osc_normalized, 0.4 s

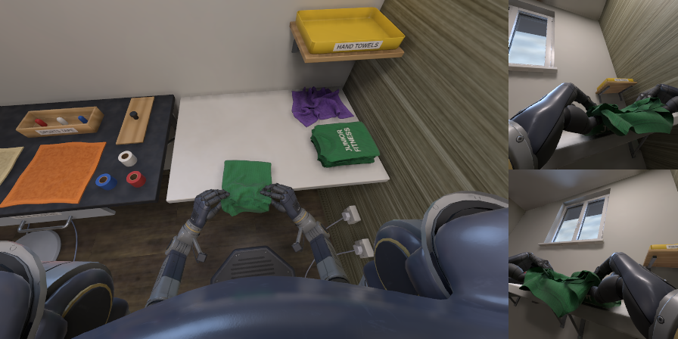R 349 -71 843, 57 79 -23, 37 0 93, 3, tips 16 35 126, 22 53 126, 6 53 126, -12 48 121, -27 49 110. L 352 70 846, 57 -79 -23, -37 0 -93, 3, tips 16 -36 125, 21 -54 127, 9 -54 126, -11 -44 120, -28 -49 109. Base. Head -6 60. Camera 97 -7 1464, 50 -5 -87, -11 -99 0

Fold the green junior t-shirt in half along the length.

[0.067, -0.011, 0.162, 0.006, 0.217, -0.006, 1.00, 0.000, 0.000, 0.000, 0.000, 0.000, 0.000, 0.000, 0.000, 0.000, 0.000, 0.000, 0.000, 0.000, 0.000, 0.000, 0.055, -0.002, 0.176, 0.000, 0.225, -0.005, 1.00, 0.000, 0.000, 0.000, 0.000, 0.000, 0.000, 0.000, 0.000, 0.000, 0.000, 0.000, 0.000, 0.000, 0.000, 0.000, 0.000, 0.000, 0.000, 0.000, 0.000]
